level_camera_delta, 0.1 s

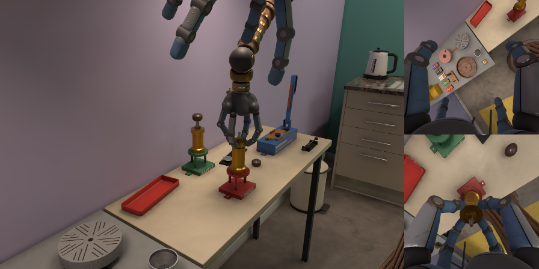R 126 423 1039, 0 100 0, 87 0 -50, 49, tips 0 -34 178, 33 0 177, 0 34 177, -35 0 177. L 28 41 535, -36 90 24, 54 -1 84, 195, tips 0 110 179, 110 0 179, 0 -110 179, -110 0 179. Base. Camera 627, -1 36 93, 100 1 0

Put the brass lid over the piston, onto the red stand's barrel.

R500505500500500500485t500521490i472500485m499470484r530499484 L500500500r500500500 B500500500
